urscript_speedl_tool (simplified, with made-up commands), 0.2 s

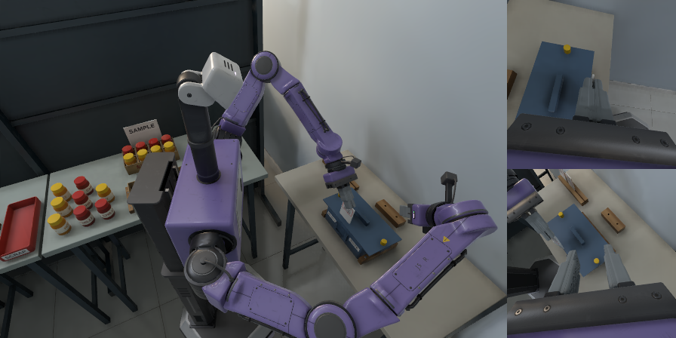R 411 623 449, 5 74 67, 100 0 -7, 38. L 296 745 570, 31 67 -67, -91 0 -41, 2. Base. Camera 934, -2 70 71, 100 3 0

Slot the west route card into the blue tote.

right: speedl(in_tool([0.000, 0.000, 0.000, 0.00, 0.00, 0.00]), a=5)
right: rq_move(153)
left: speedl(in_tool([-0.034, 0.022, 0.069, 0.00, 0.00, 0.00]), a=5)
left: rq_move(255)
set_base([0.000, 0.000, 0.00])
